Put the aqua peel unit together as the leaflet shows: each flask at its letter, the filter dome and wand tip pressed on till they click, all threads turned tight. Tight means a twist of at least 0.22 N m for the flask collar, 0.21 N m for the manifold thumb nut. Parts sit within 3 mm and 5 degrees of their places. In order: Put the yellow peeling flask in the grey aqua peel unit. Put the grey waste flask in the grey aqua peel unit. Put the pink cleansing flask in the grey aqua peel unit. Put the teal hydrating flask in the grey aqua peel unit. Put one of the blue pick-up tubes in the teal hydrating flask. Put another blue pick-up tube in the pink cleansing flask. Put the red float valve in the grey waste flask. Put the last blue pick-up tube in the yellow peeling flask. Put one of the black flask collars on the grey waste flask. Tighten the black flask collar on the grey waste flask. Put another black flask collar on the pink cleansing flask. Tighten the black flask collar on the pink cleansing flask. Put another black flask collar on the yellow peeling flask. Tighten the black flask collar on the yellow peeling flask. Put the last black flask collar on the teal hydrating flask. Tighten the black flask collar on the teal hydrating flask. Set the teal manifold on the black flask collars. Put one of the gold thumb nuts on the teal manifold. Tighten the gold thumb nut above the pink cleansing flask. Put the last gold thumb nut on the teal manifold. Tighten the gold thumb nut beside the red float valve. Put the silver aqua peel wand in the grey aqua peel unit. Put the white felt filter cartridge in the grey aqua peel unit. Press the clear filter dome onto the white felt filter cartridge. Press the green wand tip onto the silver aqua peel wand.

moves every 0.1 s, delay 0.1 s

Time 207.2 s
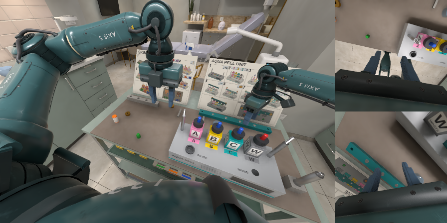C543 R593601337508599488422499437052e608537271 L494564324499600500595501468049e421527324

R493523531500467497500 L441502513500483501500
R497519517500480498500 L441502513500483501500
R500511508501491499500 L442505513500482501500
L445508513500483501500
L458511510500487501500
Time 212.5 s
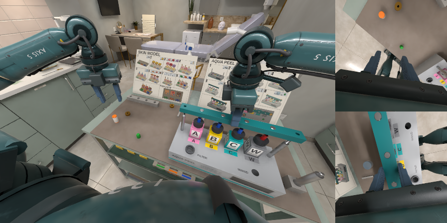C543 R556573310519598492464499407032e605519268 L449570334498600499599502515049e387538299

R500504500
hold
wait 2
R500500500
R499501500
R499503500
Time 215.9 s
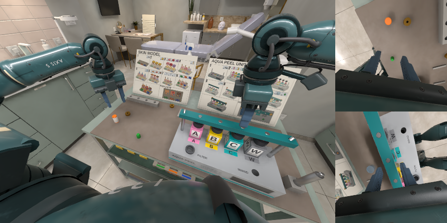C543 R560568307516598492454500411043e611517262 L447581343498600499581502558049e388540300

R544497468502514503500 L494541534501447500500e509506512
R544503469502514503500 L494542533501448500500e511505514
R544507469502515503500 L494542532501449500500
R544509469502515503500 L495538526501457500500
R544509470503514502500e516518445 L497530515501472500500
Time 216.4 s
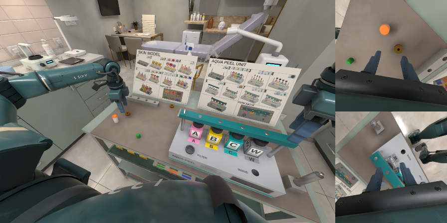C543 R585565289506600494430500428043e629523235 L443606362498600498488501599049e394544307

R544509470503514502500e511519445 L499519507501485500500
R543508470503514502500e506520447
R537508474502512501500e502517456
R527505481501508501500 L500500500
R516503489501505500500
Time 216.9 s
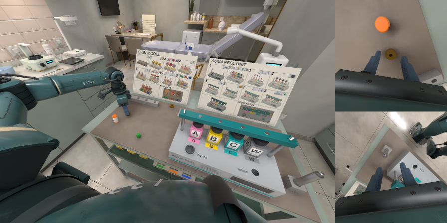C543 R606569275501600499415500447043e634533206 L443615367498600499461500592049e396547310

R507501496500502500500
hold
R500500500
hold
L501501500
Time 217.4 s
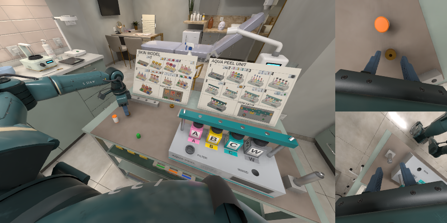C543 R612570271500600499412500452043e633535202 L443615367499600499461500592049e396547310

L502505500
L503510500
L501512500
L500511500
L500507500
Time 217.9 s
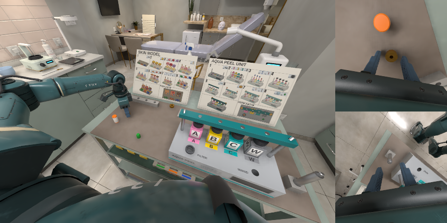C543 R612570271500600499412500452043e633535202 L443618367499600499461500592049e397548310

L500504500
hold
L500500500
L500500500500500500470
hold
hold
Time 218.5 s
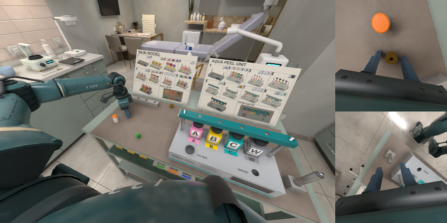C543 R612570271500600499412500452043e633535202 L443621367499600499461500592049e397549310

hold
hold
hold
hold
hold
L505490498500495500500
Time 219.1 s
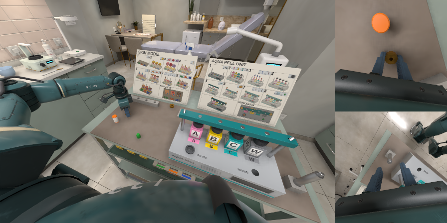C543 R612570271500600499412500452043e633535202 L443621367498600499461500592028e397549310

L512480494500490500500
L525471487500481500500
R500500500 L537468479500473500500
L544466476500469500500
L545467475499467500500e514490513
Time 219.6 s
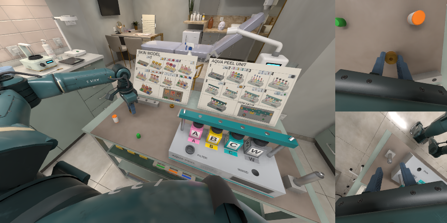C543 R612570271500600499412500452043e634535202 L456608360498600500433499574028e398546311

L545468475499467500500e519488514
L546469475499467500500e521489516
L547469475500467500500e525489517
L547469475500467500500e530488518
L547469474500467500500e533484517
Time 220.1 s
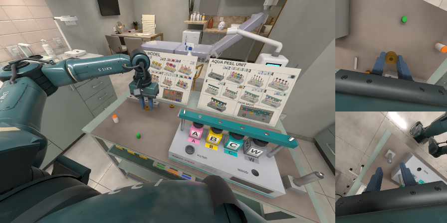C543 R612570271500600499412500452043e634535202 L480591346498600500403498523028e409540319

L546469475499467500500
L546470475499467500500
L547471474500467499500
L547472474500467500500
L544475475500469500500
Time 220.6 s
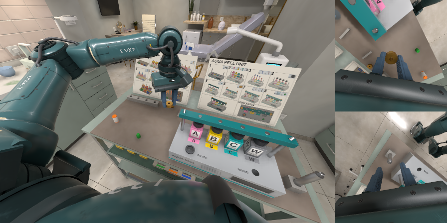C543 R612570271500600499412500452043e633535202 L505574333498600500407499462028e429531327

L532490482500478500500
L517504491500488499500
L506507497
hold
L500500500500500500500
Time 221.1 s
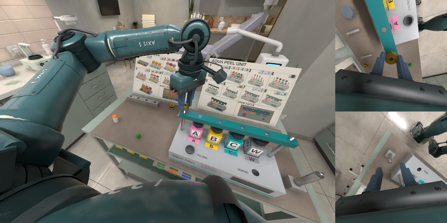C543 R612570271500600499412500452043e634535202 L517571326499600500421499438028e443526329

L500500500
hold
L500502500
L501503499
L501505499
L500506500
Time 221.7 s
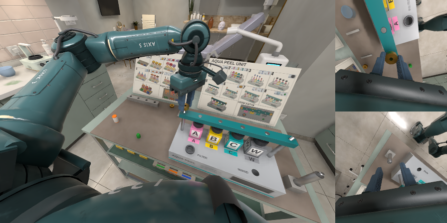C543 R612570271500600499412500452043e634535202 L517572326499600500421499438028e443527329

L500506500
L500505500
L500505500
L500504500
hold
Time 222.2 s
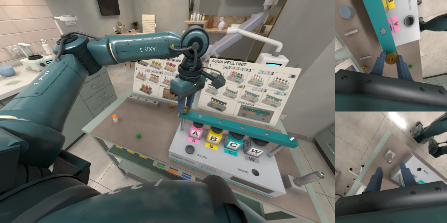C543 R612570271500600499412500452043e634535202 L518575326499600500421499438028e443528330

L500500500
hold
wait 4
L500500500500524500500
L500500500500548500500
L500501500500558500490
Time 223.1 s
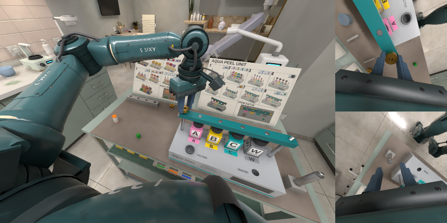C543 R612570271500600499412500452043e633535202 L517575326499600500409499459027e443529330

L500501500500559500500
L500501500500560500500
L500501500500560500500
L500501500500559500500
L500501500500559499500
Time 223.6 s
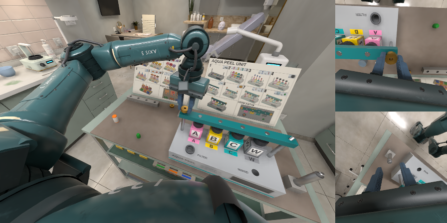C543 R612570271500600499412500452043e633535202 L518575326498600500422499563027e444532330

L500501500500560499500e500502500
L500501500500560500500
L500501500500559500500
L500501500500559500500e500501500
L500501500500560500500e498493499
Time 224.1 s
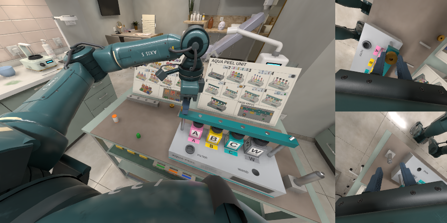C543 R612570271500600499412500452043e633535202 L518575326499600500521500598027e444534331

L500501500499560500500
L500501500499559500500
L500501500500559500500
L500501500500560500500
L500501500499560500500e500501500
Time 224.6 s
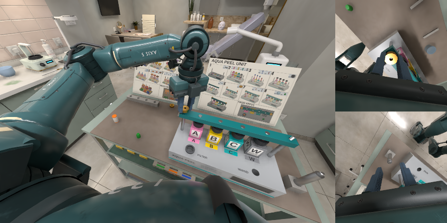C543 R612570271500600499412500452043e633535202 L518575326499600501597501524027e444534331

L500501500499559500500e498492499
L500501500500559500500
L500501500500560500500
L500501500500560500500e500502500
L500501500500559500500
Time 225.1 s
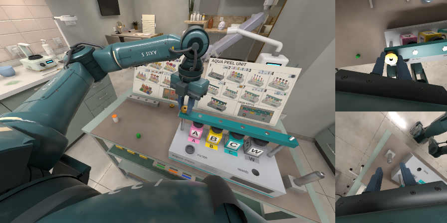C543 R612570271500600499412500452043e633535202 L518575326498600500573501432027e444534331

L500501500500555500500
L500501500500535500500
hold
L500501500499502500500
hold
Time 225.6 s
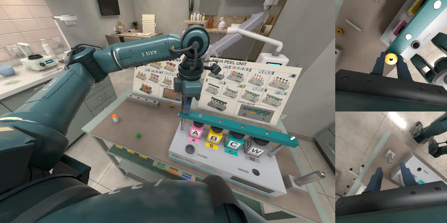C543 R612569271500600499412500452043e633535202 L518574326498600500506500400027e445535331

hold
L500501500500500500512
hold
hold
hold
L500499500500495500500
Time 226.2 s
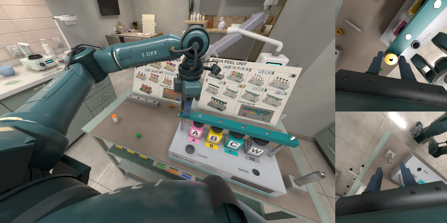C543 R612569271500600499412500452043e633535202 L518575326498600500506500400039e445535331

L500499500500476500500
L500500500500455500500
L500500500500445500500
L500500500500443500500
L500500500500442500500e498492499
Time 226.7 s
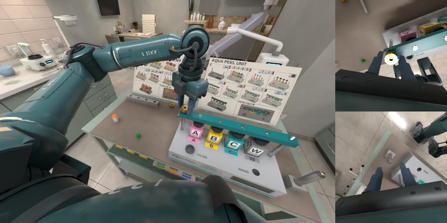C543 R612569271500600499412500452043e633535202 L518575326498600500558501418039e445534331

L500500500500442500500
L500499500500443500500
L500500500500443500500
L500500500500443500500
L500500500500443500500
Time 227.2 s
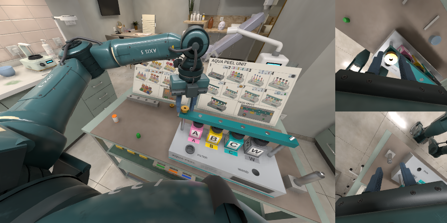C543 R612570271500600499412500452043e633535202 L518575326498600500599501512039e444531330

L500500500500442500500
L500500500500442500500e498492499
L500499500500443500500
L500499500500443500500
L500501500500443500500
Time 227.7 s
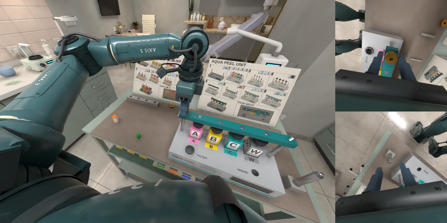C543 R612570271500600500412500452043e634535202 L517575326499600500527500596039e443529330

L500500500500443500500e499492498
L500500500500443500500
L500499500500442500500
L500500500500442500500
L500500500500443500500e500490497
